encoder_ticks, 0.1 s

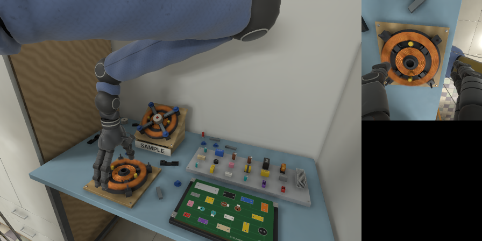R joints 94 33 -122 133 -67 -17 -4, 481 -170 84, 0 0 -100, -98 -18 0, 152, tips 0 -88 177, 15 87 179, -15 87 178. Torso joints 853. Base. Camera 87 -697 583, 76 48 -44, 54 -84 1
3115,2420,663,3565,1283,1852,2006,152,0,-88,177,15,87,179,-15,87,178,853,0,0,2048

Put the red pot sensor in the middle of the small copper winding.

3123,2429,668,3560,1281,1863,2010,133,0,-77,177,15,77,178,-15,75,178,853,0,0,2048
